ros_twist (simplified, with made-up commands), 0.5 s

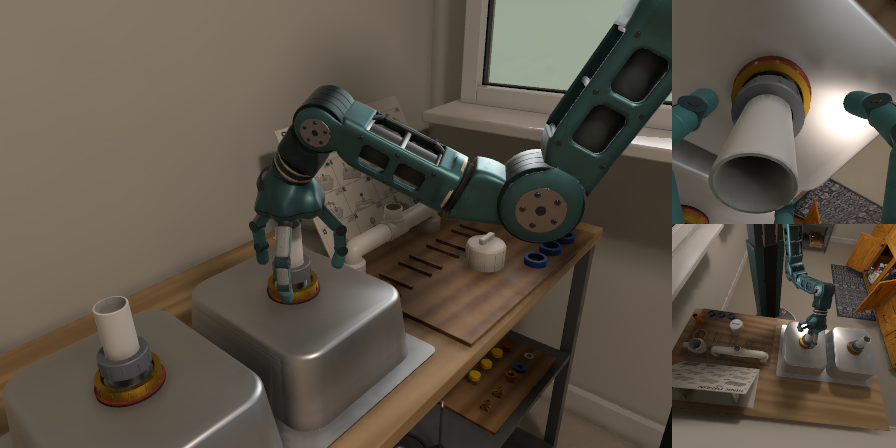R 518 -138 166, 0 0 -100, -80 60 0, 114, tips 0 -69 152, 55 32 153, -55 32 153. Base. Camera 431 532 553, 3 -90 -43, -100 -2 -4

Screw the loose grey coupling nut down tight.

twist: {linear: {x: 0.015, y: -0.042, z: 0.000}, angular: {x: 0.00, y: 0.00, z: 0.00}}
gripper: {position: 0.112}
thumb: {thumb_x: 0.000, thumb_y: 0.005, thumb_z: 0.001}
index: {index_x: 0.000, index_y: 0.000, index_z: 0.000}
middle: {middle_x: 0.000, middle_y: 0.000, middle_z: 0.000}
cmd_vel: {linear: {x: 0.000, y: 0.000}, angular: {z: 0.000}}
